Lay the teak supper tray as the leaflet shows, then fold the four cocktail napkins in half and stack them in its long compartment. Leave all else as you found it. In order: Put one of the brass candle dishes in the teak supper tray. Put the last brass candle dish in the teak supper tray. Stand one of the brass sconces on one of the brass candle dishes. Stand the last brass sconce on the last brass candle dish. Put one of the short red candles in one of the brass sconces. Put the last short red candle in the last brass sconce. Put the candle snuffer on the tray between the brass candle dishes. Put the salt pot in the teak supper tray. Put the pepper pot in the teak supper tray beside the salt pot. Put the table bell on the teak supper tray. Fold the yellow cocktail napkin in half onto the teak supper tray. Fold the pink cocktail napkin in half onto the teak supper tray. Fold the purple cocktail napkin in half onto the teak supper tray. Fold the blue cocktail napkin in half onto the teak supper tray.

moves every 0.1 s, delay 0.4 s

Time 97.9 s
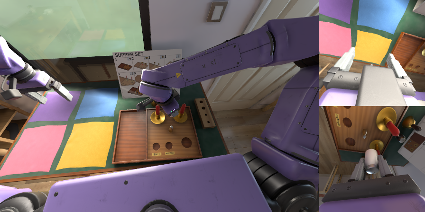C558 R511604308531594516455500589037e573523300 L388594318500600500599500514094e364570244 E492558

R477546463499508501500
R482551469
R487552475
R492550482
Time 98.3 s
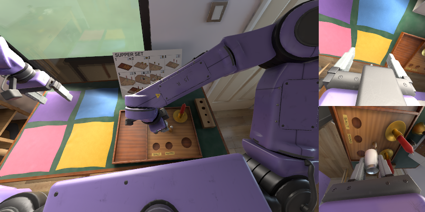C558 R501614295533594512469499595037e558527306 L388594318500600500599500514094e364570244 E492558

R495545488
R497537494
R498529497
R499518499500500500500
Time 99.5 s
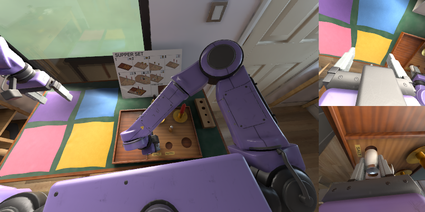C558 R494644282533594509475500597037e536545312 L388594318500600500599500514094e364570244 E492558

R501510500
R501510500
R500510500
R500510500
R500509500
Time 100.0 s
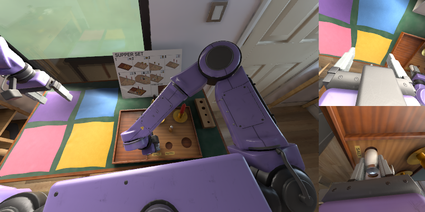C558 R494645282533594508476500597037e535546312 L388594318500600500599500514094e364570244 E492558

R500507500
hold
hold
hold
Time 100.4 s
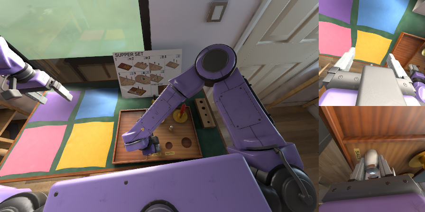C558 R494648282533594509475500597037e534548313 L388594318500600500599500514094e364570244 E492558

hold
R500502500500500500521
hold
hold
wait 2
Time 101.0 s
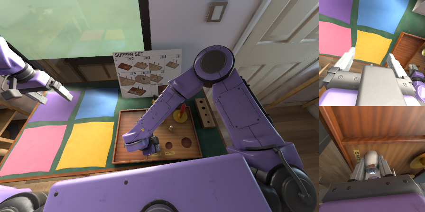C558 R494650282533594509476500597037e534549313 L388594318500600500599500514094e364570244 E492558

hold
R500498500 L500498500
R500493500e501493500 L500493500e500493500
R500485500e501485500 L500485500e500486500
R501476500e502477500 L500476500e500478500
R501470500e502472500 L501470500e500474501
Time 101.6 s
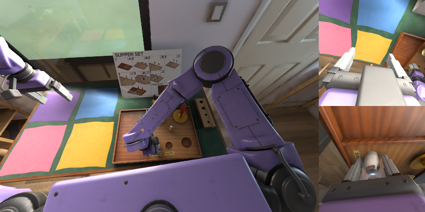C558 R494650282533594509476500597058e533549313 L388594318500600500599500514094e364570244 E492558

R501468500e502470500 L501468500e500471501
R500469500e501470500 L501469500e500471501
R500470500e500471500 L500470500e500471500
R500471500e500471500 L500471500e500471500
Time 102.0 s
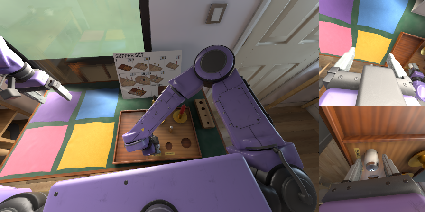C558 R494649282533594509475500597058e534549313 L388594318500600500599500514094e364570244 E492558

R500471500e500471500 L500471500e500471500
R500472500e500472500 L500472500e500471499
R500473500e500472500 L500473500e500473499
R500473500e500473500 L500473500e500473499
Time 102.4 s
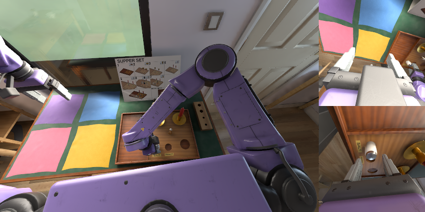C558 R494648282533594509475500597058e534548313 L388593318500600500599500514094e364570244 E492558

R500473500e500473500 L500473499e500474500
R500474500e500473500 L500473499e500473500
R501476499e499475501 L500476500e500475499
R501482499e498479501 L500482500e500477498
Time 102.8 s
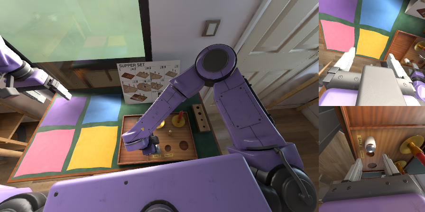C558 R494648282533594509476500597058e534548313 L388593318500600500599500514094e364569244 E492558

hold
R500496500
hold
hold
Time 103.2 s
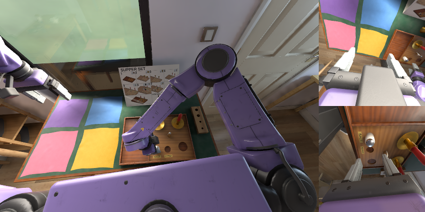C558 R494648282533594509475500597058e534548313 L388593318500600500599500514094e364570244 E492558

hold
R503496506500500501496 L501499500
R507492513499500503500
R512487523499500504500
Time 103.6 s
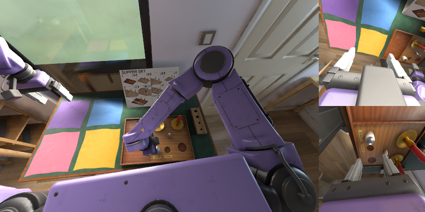C558 R494650282533594508476500597058e534549313 L388594318500600500599500514094e364570244 E492558

R516483530498500506500
R519479537498500507500
R521476541498500507500
R522476546498500508500
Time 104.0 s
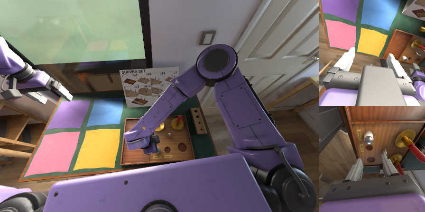C558 R495649284532594508476500597054e536548313 L388594318500600500599500514094e364570244 E492558

R521478550498500508500
R517484554498500509500
R514490557498500510500
R511496559498500510500
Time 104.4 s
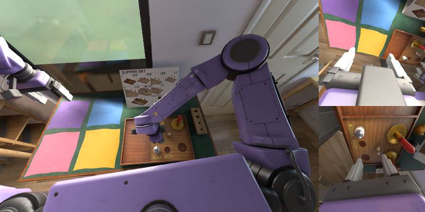C558 R500642295525597506475500597054e550543315 L388594318500600500599500514094e364570244 E492558

R509498561498500511500
R508500561498500510500
R507502561498500510500
R505506561498500508500
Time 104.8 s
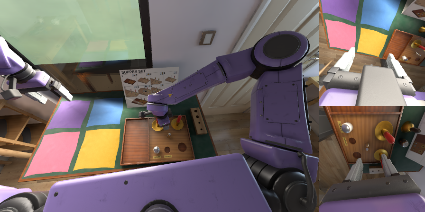C558 R505638312515599504475500597054e568541313 L388594318500600500599500514094e364570244 E492558

R503511561499500506500
R499517559
R497523556500500502500
R496534545
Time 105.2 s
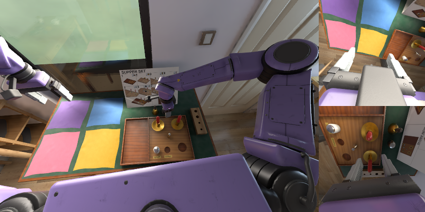C558 R508638330505600501475500597054e578545313 L388594318500600500599500514094e364570244 E492558

R497544534
R498552520
R499555510
R500551503
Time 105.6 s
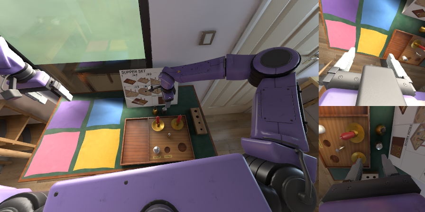C558 R508643348500600499475501597054e577551315 L388594318500600500599500514094e364570244 E492558

R500546500
R499537499
R499529499
R499518500
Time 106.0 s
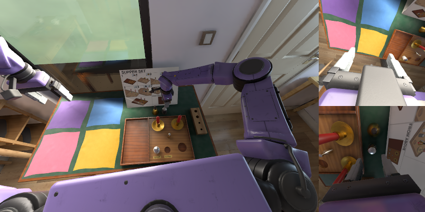C558 R507658355500600499475501597054e571561319 L388594318500600500599500514094e364570244 E492558

hold
hold
R500501499
hold
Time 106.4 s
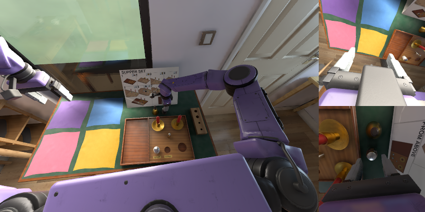C558 R507670355500600499475501597054e568568320 L388594318500600500599500514094e364570244 E492558

hold
R500507500
R500514500
R500523500
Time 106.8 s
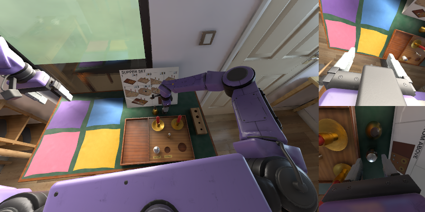C558 R507671355500600500475500597054e568570320 L388594318500600500599500514094e364570244 E492558

R500526500
R500526500
R500522500
R501515500
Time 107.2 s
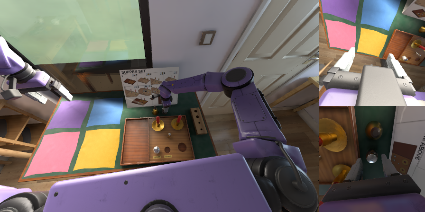C558 R507673355500600500475500597054e567571320 L388594318500600500599500514094e364570244 E492558

hold
hold
hold
hold
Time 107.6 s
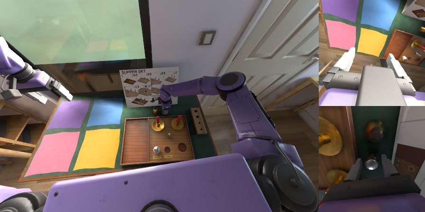C558 R507681355500600499475501597054e565576320 L388594318500600500599500514094e364570244 E492558

R500500499500500500492
hold
R500500500500500500492
hold
R500500500500500500492
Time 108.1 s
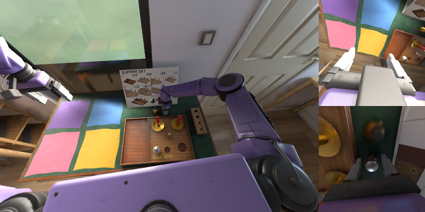C558 R507682355500600500475500597054e565577320 L388594318500600500599500514094e364570244 E492558

hold
R500499500500500500492
hold
hold
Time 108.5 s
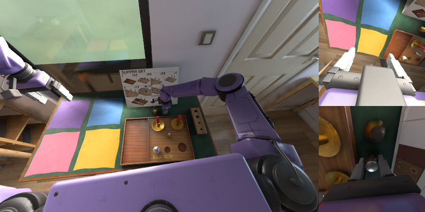C558 R507683355500600500475500597037e565577320 L388594318500600500599500514094e364570244 E492558

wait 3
R500499500
hold
hold
R500491500
R500482500
R500470500
R501461498
R503453492
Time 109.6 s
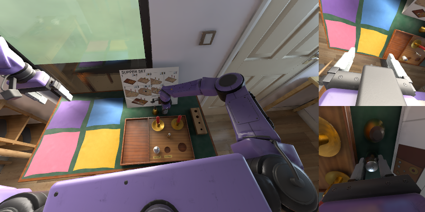C558 R507682355500600500475500597037e565577320 L388594318500600500599500514094e364570244 E492558

R505449485500500500500
R508450474
R509455464
R509468453
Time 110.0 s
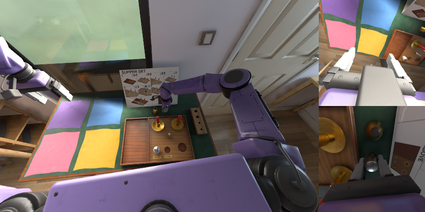C558 R507674355500600500475500597037e567572320 L388594318500600500599500514094e364570244 E492558

R508480445
R506491439e514483492
R505497437
R504499436
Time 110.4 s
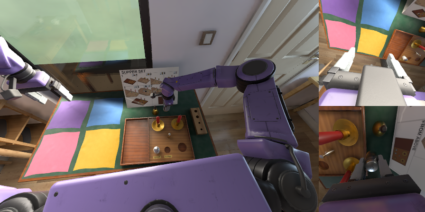C558 R509659347500600501475499597037e574561318 L388594318500600500599500514094e364570244 E492558

R504500436
R505500436
R504501436
R502502436
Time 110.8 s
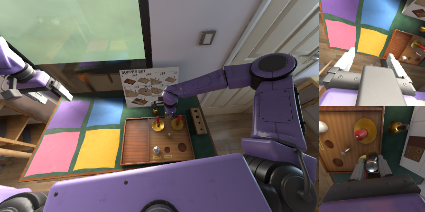C558 R511656330500600501475499597037e580555315 L388594318500600500599500514094e364570244 E492558

R499503436
R496505437
R494508439
R494518448
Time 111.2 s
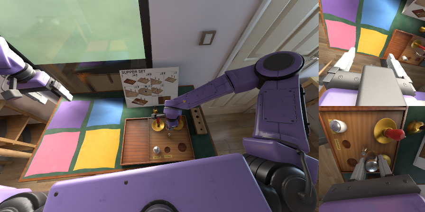C558 R512656310500600500475500597037e582553314 L388594318500600500599500514094e364570244 E492558

R495529461
R498537476
R499539488
R500535495
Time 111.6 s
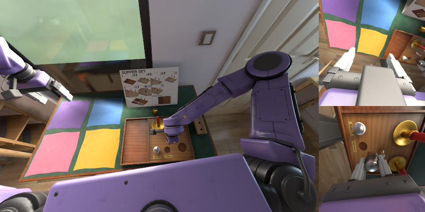C558 R511658291500600500475500597037e577554316 L388594318500600500599500514094e364570244 E492558

R500528499
R500518500
hold
hold
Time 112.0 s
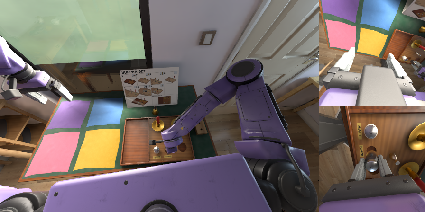C558 R510668283500600500476500597037e568563319 L388594318500600500599500514094e364570244 E492558

hold
hold
R500503499
R500506499
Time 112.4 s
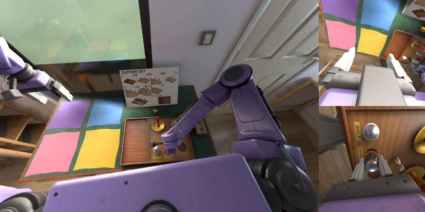C558 R510674283500600500475500597037e566568320 L388594318500600500599500514094e364570244 E492558

R500509499
R500510499
R500510499
R500511499
R500511500
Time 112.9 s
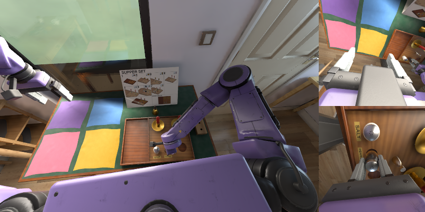C558 R510675283500600500475500597037e566569320 L388594318500600500599500514094e364570244 E492558

R500510500
hold
hold
hold
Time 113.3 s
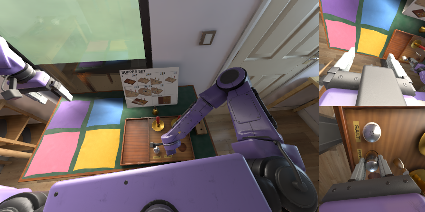C558 R510679283500600500475500597037e564571320 L388594318500600500599500514094e364570244 E492558

R500501500500500500517
R500500500
hold
hold
hold
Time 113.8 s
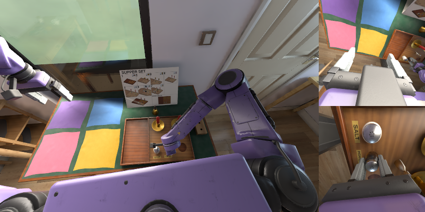C558 R510681283500600500475500597037e564573321 L388594318500600500599500514094e364570244 E492558

hold
R501492500
R501483500
R500471501
R500463503
R499456509500499501500
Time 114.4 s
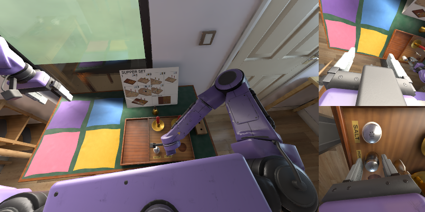C558 R510681283500600500475500597054e564573321 L388594318500600500599500514094e364570244 E492558

R498452515500499502500
R497450523499498502500
R496449529499498503500
R495449533499497503500
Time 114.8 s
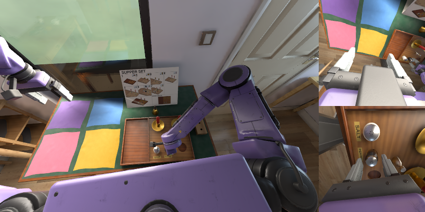C558 R510674283500600500475500597054e566568320 L388594318500600500599500514094e364570244 E492558

R495450535499497504500
R494454539498496504500
R492460544498496505500
R490469550498496506500
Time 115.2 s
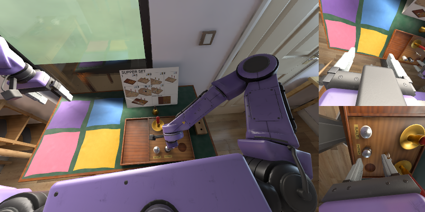C558 R510659289498600500474500597054e574556317 L388594318500600500599500514094e364570244 E492558

R488477554498496506500
R486483557498496506500
R485487558498496507500
R485490558497496507500
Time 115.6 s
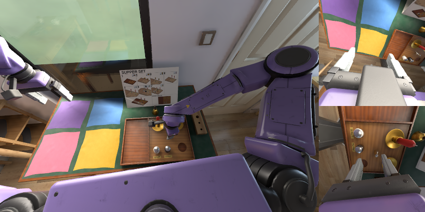C558 R508645301494600498470500596054e584548312 L388594318500600500599500514094e364570244 E492558

R486493558498496507500
R487501558498496506500
R487508558499496505500
R487516557499497505500
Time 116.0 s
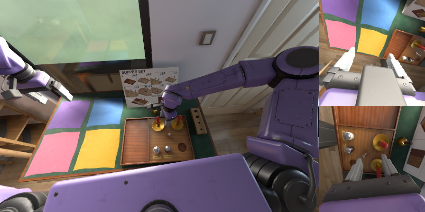C558 R504638317487599495466500594054e586548311 L388594318500600500599500514094e364570244 E492558

R487522555499498504500
R487527552499498504500
R487532547
R487539535500499502500
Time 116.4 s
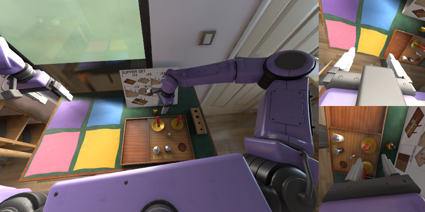C558 R500637335481598492462501593054e583552313 L388594318500600500599500514094e364570244 E492558

R487545522
R488546509501499501500
R489542501
R491535498
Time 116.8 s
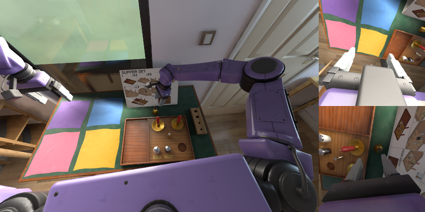C558 R496645351478597489460501592054e575560318 L388594318500600500599500514094e364570244 E492558

R493528497
R496518498
hold
hold
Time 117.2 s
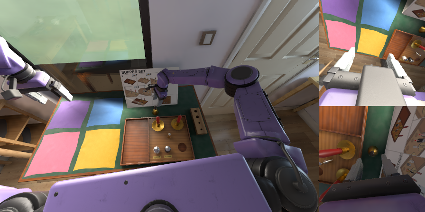C558 R492658357477597489459500591054e568570320 L388594318500600500599500514094e364570244 E492558

hold
hold
hold
hold
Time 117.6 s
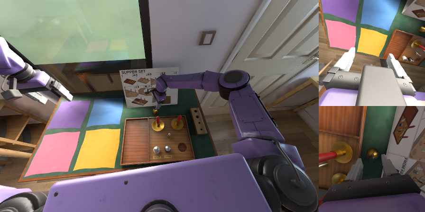C558 R490665356477597489459500591054e566574320 L388594318500600500599500514094e364570244 E492558

R499506499
R497513498
R496520497
R495524497
R495523498
R495519498
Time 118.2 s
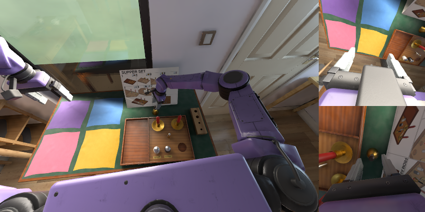C558 R490665356476597490459500591054e565574320 L388594318500600500599500514094e364570244 E492558

R497513499
hold
hold
hold
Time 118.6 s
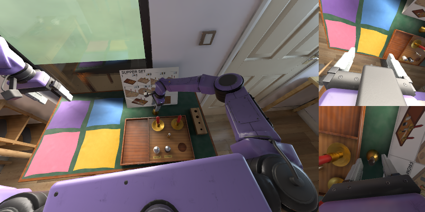C558 R488672355477597489459500591054e563578320 L388594318500600500599500514094e364570244 E492558

hold
R500500500500500500460
R500500500500500500460
R500500500500500500460
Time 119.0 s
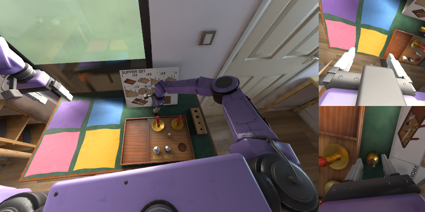C558 R488675355477597489459500591054e562580320 L388594318500600500599500514094e364570244 E492558

R500500499500500500483
hold
hold
hold
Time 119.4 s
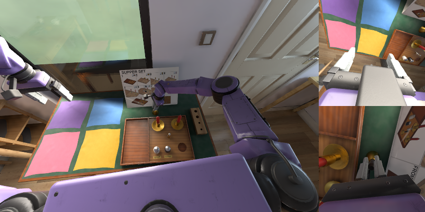C558 R488675355477597490459500591017e562580320 L388594318500600500599500514094e364570244 E492558

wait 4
R500492500
R500483500
R500470500
R501462499
R508456498500498500500
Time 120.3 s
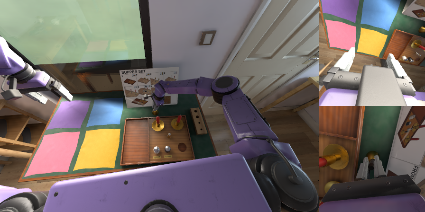C558 R488675355476597490459500591016e562580320 L388594318500600500599500514094e364570244 E492558

R516456497500495500500
R526458495499492500500
R533462493499490500500
R538466490499488500500
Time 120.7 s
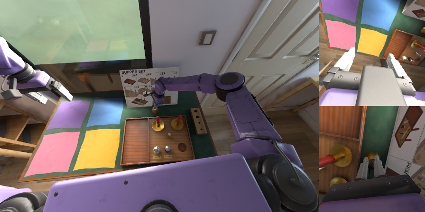C558 R488667355476597490459500591016e564576320 L388594318500600500599500514094e364570244 E492558

R540471486499487500500
R539478478499487500500
R536486469500486500500
R528493460500485499500
